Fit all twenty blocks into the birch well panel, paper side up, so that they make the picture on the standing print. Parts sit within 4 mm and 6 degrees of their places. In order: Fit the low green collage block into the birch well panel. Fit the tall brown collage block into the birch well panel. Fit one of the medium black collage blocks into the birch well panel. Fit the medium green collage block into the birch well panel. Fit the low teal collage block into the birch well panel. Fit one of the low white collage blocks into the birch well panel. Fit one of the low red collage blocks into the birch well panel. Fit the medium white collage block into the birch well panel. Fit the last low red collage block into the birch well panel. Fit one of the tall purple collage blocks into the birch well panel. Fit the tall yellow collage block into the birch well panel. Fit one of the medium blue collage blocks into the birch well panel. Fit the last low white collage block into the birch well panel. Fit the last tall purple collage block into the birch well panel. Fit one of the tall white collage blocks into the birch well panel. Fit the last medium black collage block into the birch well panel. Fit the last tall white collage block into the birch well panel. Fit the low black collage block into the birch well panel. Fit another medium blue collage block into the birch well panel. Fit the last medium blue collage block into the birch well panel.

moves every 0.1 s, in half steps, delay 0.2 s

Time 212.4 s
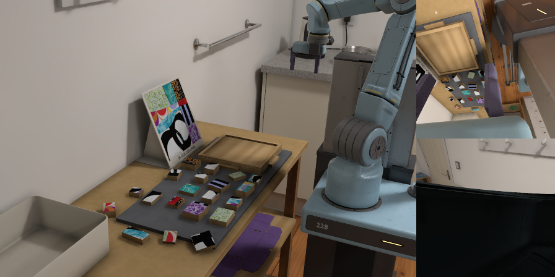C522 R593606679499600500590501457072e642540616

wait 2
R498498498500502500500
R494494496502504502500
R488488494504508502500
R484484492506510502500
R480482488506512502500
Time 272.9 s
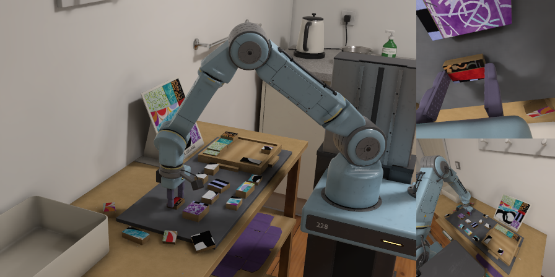C522 R480681576500600499457499410049e527564570

R504444508500508500500
R510430518500520500500
R526442550500542500500e538458522
R541464584498562500500e532468536
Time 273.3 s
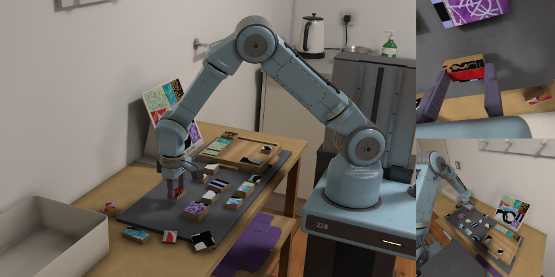C522 R481670578500600499451499413049e533557570

R547484602498574500500e520480534
R549494602500580498500e512488532
R549500602500582498500e506494532
R549502602500582500500e504498532
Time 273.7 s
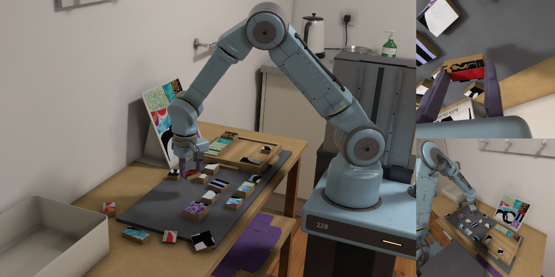C522 R489665596499600498418499443049e538552576

R547500600500582500500
R547500602500582500500
R549500602500582500500
R549500600500580500500
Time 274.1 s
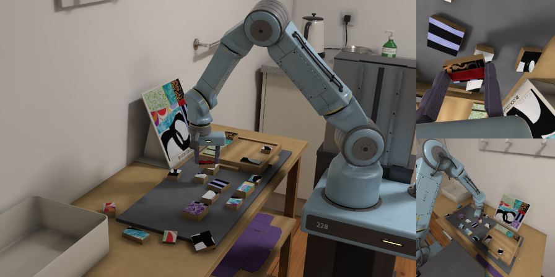C522 R500665621499600498400499510049e539551585

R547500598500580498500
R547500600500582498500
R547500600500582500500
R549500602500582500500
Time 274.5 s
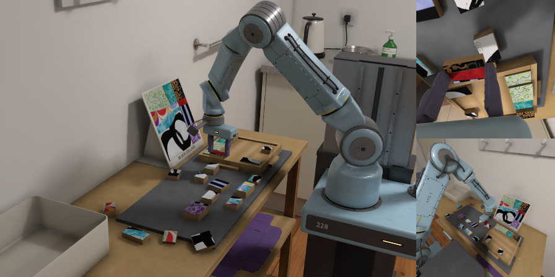C522 R510665643499600498425501566049e536555593

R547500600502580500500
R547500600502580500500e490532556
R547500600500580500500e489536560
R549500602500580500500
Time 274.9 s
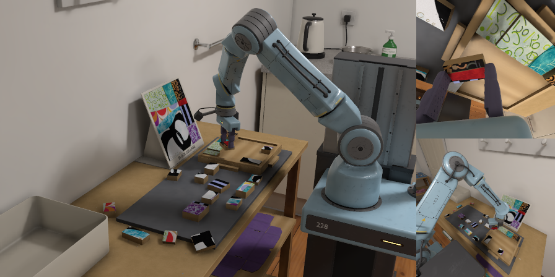C522 R519665662499600499470501595049e533560601

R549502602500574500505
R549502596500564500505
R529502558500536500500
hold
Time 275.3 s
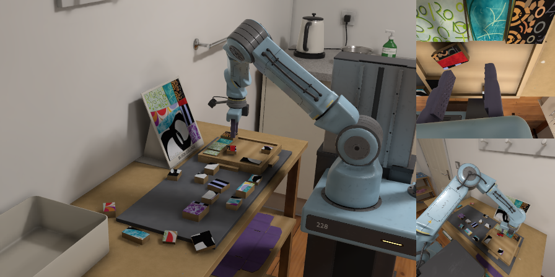C522 R531666687499600498533502594048e531572618

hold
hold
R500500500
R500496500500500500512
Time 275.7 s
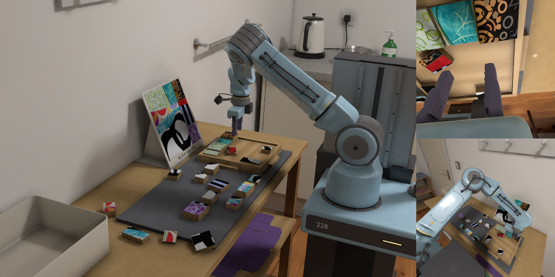C522 R532666690499600498537502593045e531573620

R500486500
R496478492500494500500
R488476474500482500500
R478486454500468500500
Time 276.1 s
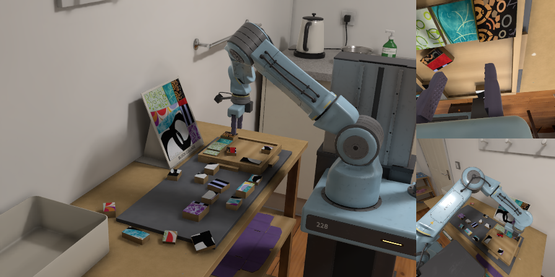C522 R532663689499600498536502593057e532571619

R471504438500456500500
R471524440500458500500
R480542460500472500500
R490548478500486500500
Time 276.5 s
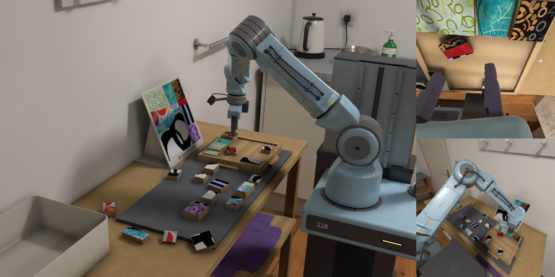C522 R526663677499600499508502600057e532566611

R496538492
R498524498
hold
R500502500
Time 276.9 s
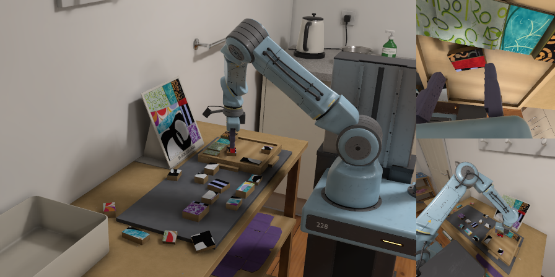C522 R525672674499600499502501600057e530569611

hold
hold
R500510500
R500520500
R500522500
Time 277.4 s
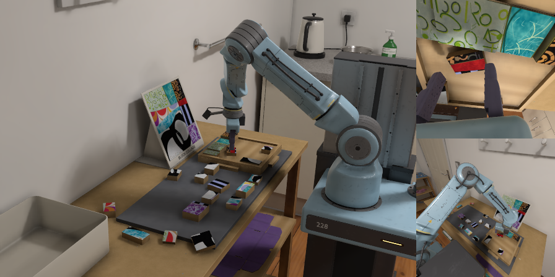C522 R525672674499600499502501600057e529570612

R500516500
R500510500
R500506500502500500488
hold
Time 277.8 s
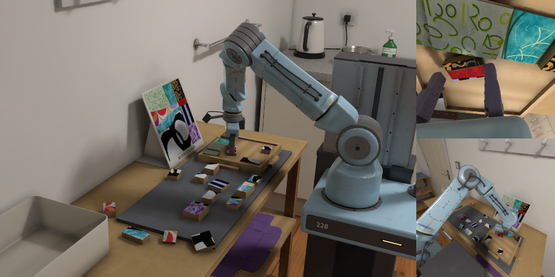C522 R525676674499600499502501600057e528572613

R500500500500500500500
hold
hold
hold
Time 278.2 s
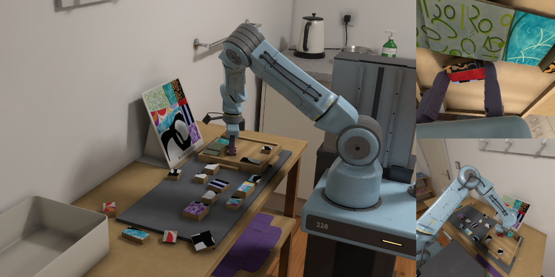C522 R525677674499600499502501600049e528572613

R500500500500500500490
hold
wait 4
R500498500
R500492500
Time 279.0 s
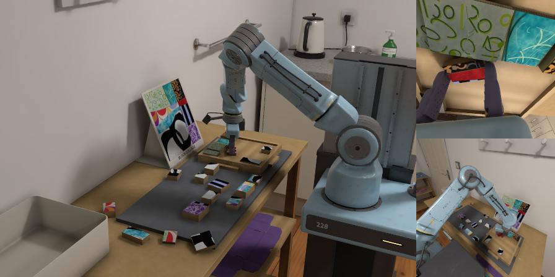C522 R525677674499600499502501600049e528572613

R500488500
R500486500
R500486500
R500486500
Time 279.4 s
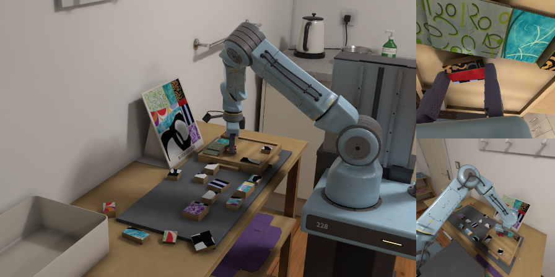C522 R525674674499600499502501600049e529571612

R500484500
R500476502500502500500
R504470506500506500500
R514474528500516500500
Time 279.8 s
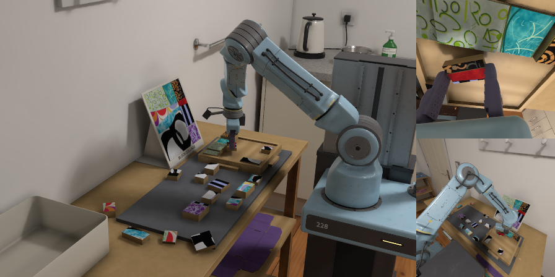C522 R525670675499600499503501600049e530569611

R526482554500528500500
R537492574500540500500
R539498582500544500500
R535504574500538500500
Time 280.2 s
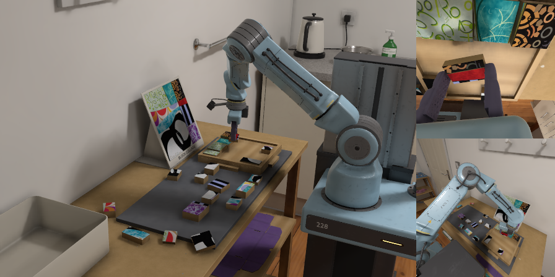C522 R530666685499600499523501597049e531571616

R529510562500528500500
R520516540500514500500
R510518520
R504510506
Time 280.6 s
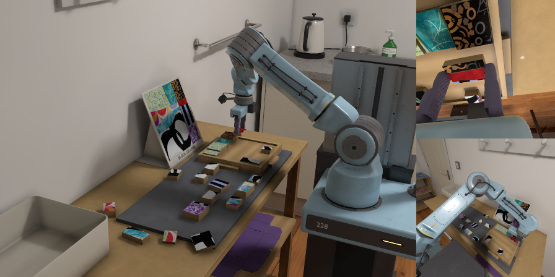C522 R536668698499600499542502591049e532577625

hold
R500500500
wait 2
R500504500502500500500
R500506500
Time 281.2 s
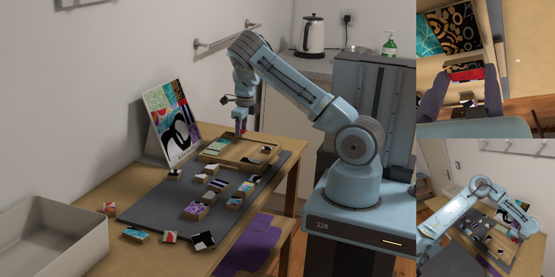C522 R537670699499600499543502590049e532579628

R500508500
R500510500
R500510500
R500508500
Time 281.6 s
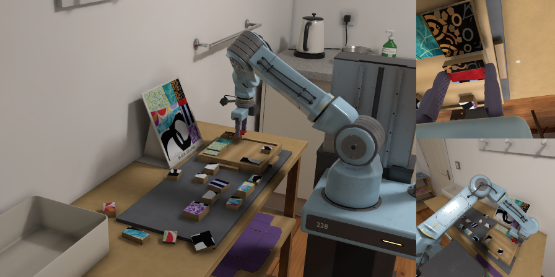C522 R537671699499600500543501590049e532580628

R500508500
R500510500
R500510500
R500508500
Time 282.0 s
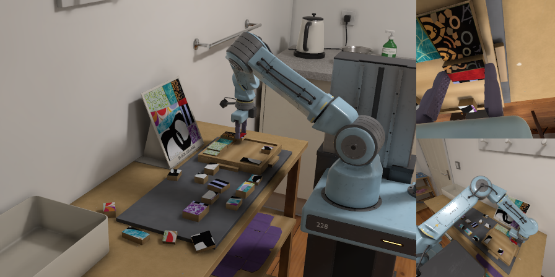C522 R537673699499600500543501590049e531581629

R500508500
R500510502
R500510504
R498508504
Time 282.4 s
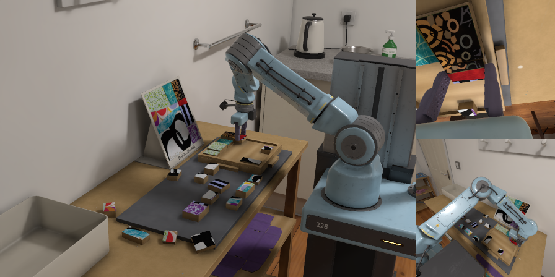C522 R537675699499600500543501590049e531582629

R498506504
R498506502
hold
R500502500
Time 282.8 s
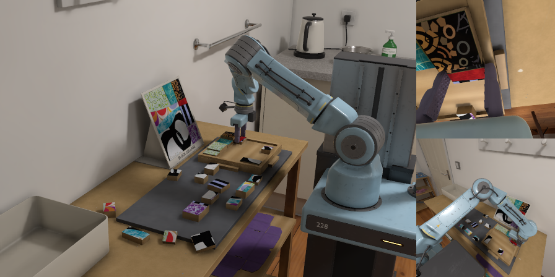C522 R536677700499600499543501590049e531584630

hold
hold
R500502500500500500510
R500502500500500500506
hold
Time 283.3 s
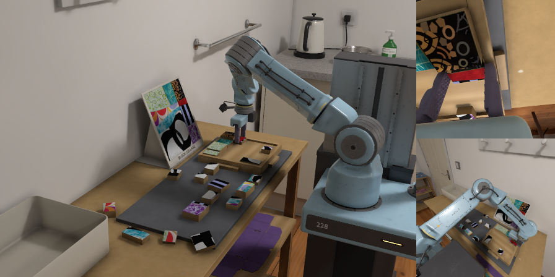C522 R536677700499600499543501590050e531584630

hold
R500498502
R500496502
R502488502
R502472502
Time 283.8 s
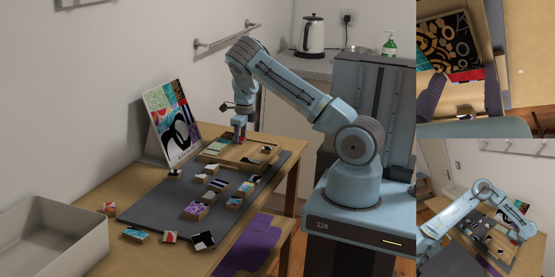C522 R536677700499600499543501590055e531584630

R496460488500498500500
R486458458500492500500
R477468426500480500485
R467484400500464500500
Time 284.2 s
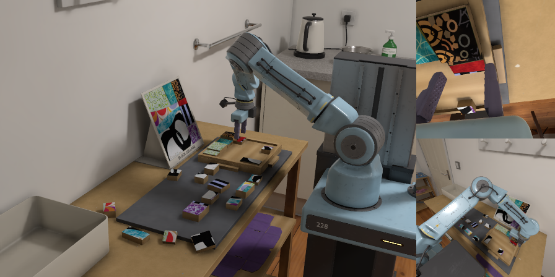C522 R536670698499600499541501591055e531578626

R461496384500452500500
R461500378500446500500e507444418
R461500378500444498500e513448422
R461500380500442498500e513454424
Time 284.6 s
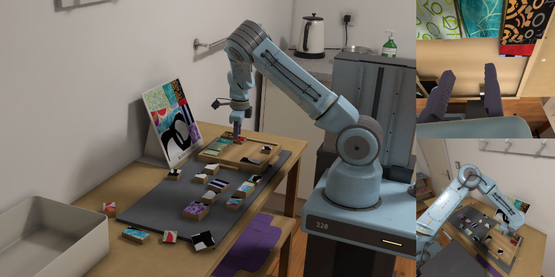C522 R529667676498600500514501599040e531566608

R461502380498442498500
R461502378498444500500
R461500380500444500500
R461500380500444500500
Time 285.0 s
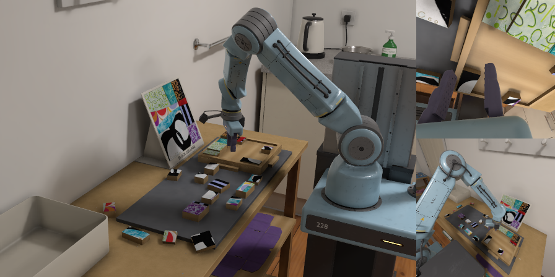C522 R521667649499600499470500595040e534556592

R461500382498444498500
R461500382498444498500
R459500378498446500500
R459502382500450500500
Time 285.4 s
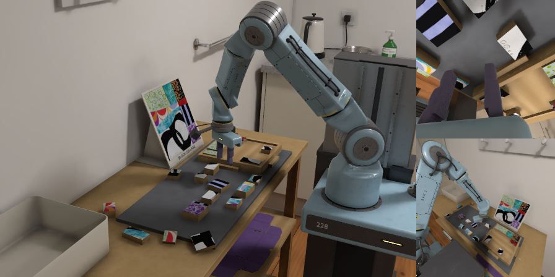C522 R514667626500600499438500578040e537552581

R465510396500460500500
R471526416500478500500
R480536444500492500500
R490536472
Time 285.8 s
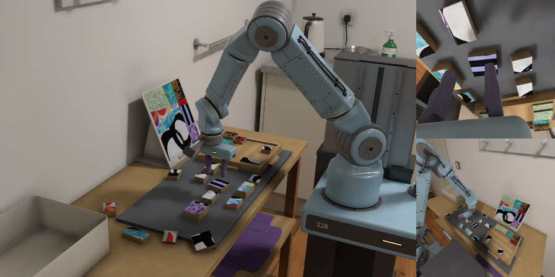C522 R505669599500600499413501548040e539552564

R496526492498498502500
R498512500
hold
hold
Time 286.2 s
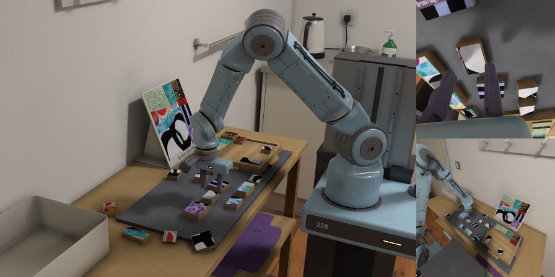C522 R503675593500600499411500546040e535555564

R500512500
R500526498
R500528498
R500520500
